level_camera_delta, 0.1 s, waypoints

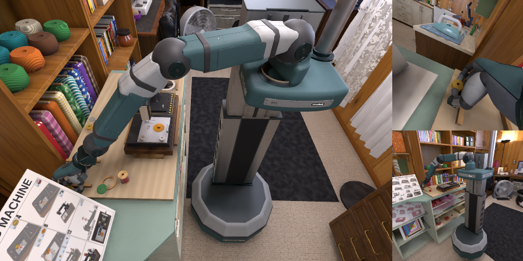R -426 719 337, -8 94 -34, -99 -4 11, 13, tips 18 27 107, 18 65 108, 6 44 68. Base. Camera 1606, 2 75 66, 100 -2 0

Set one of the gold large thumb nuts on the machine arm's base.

R500501500500500500487t499504498i500494498m500500498 B500500500
